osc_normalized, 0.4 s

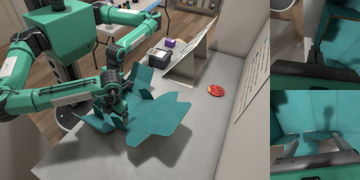R 635 -240 83, -5 0 -100, 100 1 -5, 103. L 494 -122 62, 1 -35 -94, 100 3 -1, 3. Base. Camera 965 -535 689, -42 56 -71, 81 59 -1

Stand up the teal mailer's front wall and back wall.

[-0.260, -0.002, 0.096, 0.000, 0.000, 0.000, -0.82, 0.000, 0.000, 0.000, 0.000, 0.000, 0.000, 1.00, 0.000, 0.000, 0.000]
